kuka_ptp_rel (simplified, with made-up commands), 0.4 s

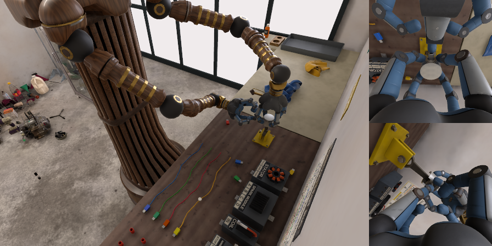R joints -20 52 -105 63 -28 -94 118, 682 276 147, 100 1 -1, 1 0 100, 15, tips 0 0 179, 34 0 132, 0 34 132, -34 0 132. L joints 47 71 -94 87 71 -85 0, 737 274 156, 0 0 -100, -74 67 -1, 46, tips 0 33 178, 32 0 178, 0 -33 178, -34 0 178. Torso joints 486. Base. Camera 945 -613 1016, -47 52 -71, 79 61 -8

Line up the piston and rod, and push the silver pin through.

R: PTP_REL {A1 -0.21, A2 0.35, A3 0.80, A4 -2.35, A5 0.03, A6 2.37, A7 0.40}
R: GRIP(15.4)
L: GRIP(31.6)
L: SET_middle({middle_x 1.0, middle_y 0.2, middle_z 0.7})
